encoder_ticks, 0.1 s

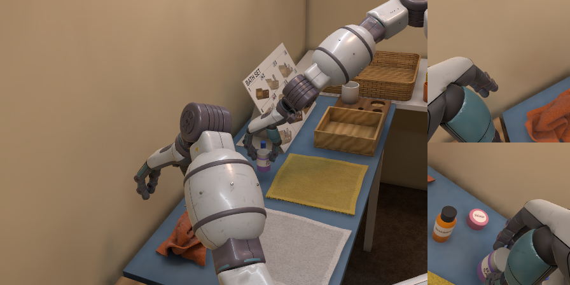R joints -11 133 34 115 69 -42 75, 763 -253 893, -1 1 -100, 100 1 -1, 38, tips 22 28 153, 30 86 154, 5 87 154. L joints 109 39 -48 100 52 -98 44, 838 185 1034, 0 0 -100, -100 0 0, 119, tips 22 14 152, 30 -130 154, 6 -130 154. Torso joints 300. Camera 343 943 1693, 38 -77 -50, -91 -40 -8
1920,3561,2437,3353,2831,1570,2896,38,22,28,153,30,86,154,5,87,154,3287,2488,1504,3191,2640,930,2545,119,22,14,152,30,-130,154,6,-130,154,300

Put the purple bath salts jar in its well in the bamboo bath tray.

1985,3536,2427,3368,2900,1547,2830,23,22,34,152,30,81,154,6,85,154,3288,2487,1504,3192,2639,929,2545,119,22,14,152,30,-130,154,6,-130,154,300
